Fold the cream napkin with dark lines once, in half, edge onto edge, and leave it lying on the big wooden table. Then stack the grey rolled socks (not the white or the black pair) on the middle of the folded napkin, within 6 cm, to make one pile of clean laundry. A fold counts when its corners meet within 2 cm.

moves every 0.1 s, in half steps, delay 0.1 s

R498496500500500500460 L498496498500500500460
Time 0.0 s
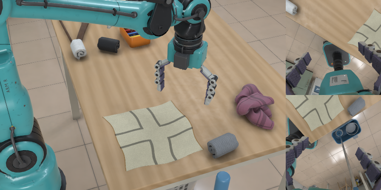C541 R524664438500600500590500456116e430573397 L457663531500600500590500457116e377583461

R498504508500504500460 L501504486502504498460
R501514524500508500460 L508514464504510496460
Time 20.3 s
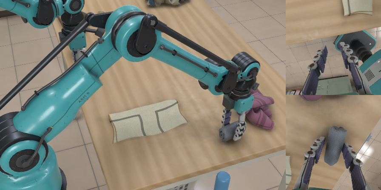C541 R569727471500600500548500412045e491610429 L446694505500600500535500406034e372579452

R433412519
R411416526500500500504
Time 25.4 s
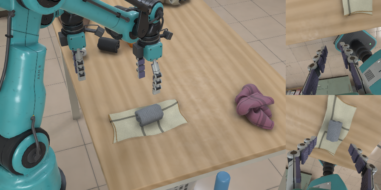C541 R502695492500600500548500412085e447580422 L445694505500600500535500406034e372579452

done
